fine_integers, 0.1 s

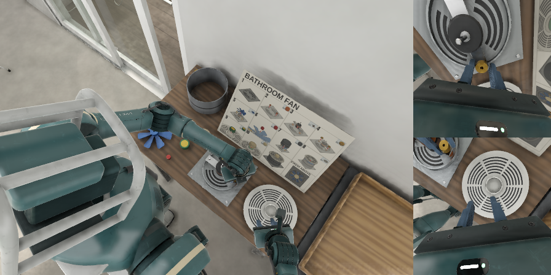R 333 -293 85, 28 37 -88, 79 -62 0, 37. L 383 -111 43, 0 -1 -100, 89 -45 1, 32. Base. Camera 155 -243 1051, 24 30 -92, 73 -68 -4
33318,-29293,8535,-25691,-12520,-6317,3663,38303,-11111,4349,26654,16486,-23,3218,0,0,0

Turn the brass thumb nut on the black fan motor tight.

33291,-29284,8557,-25690,-12521,-6318,3663,38283,-11098,4333,26724,16530,-63,18,5,-18,1
